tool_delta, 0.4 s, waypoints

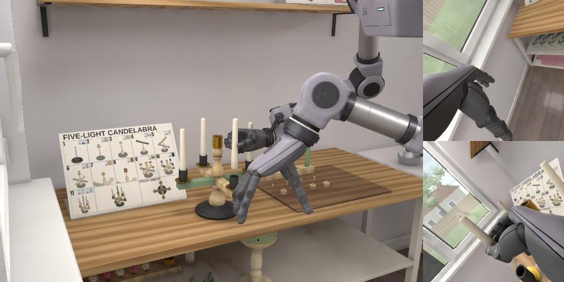R 75 342 1248, -41 10 -91, -91 -7 41, 12, tips 14 32 124, 22 59 125, 5 58 125, -12 43 56, -28 40 51. L 115 314 691, 14 97 -18, 98 -16 -11, 96, tips 15 12 123, 26 -105 124, 5 -106 125, -16 -106 122, -40 -102 103. Base. Camera 618, 0 26 97, 100 0 0

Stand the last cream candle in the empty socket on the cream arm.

R488500504500500500488t504532486i499484493m500482490r500500500l500500501 L500500500500500500500 B500500500
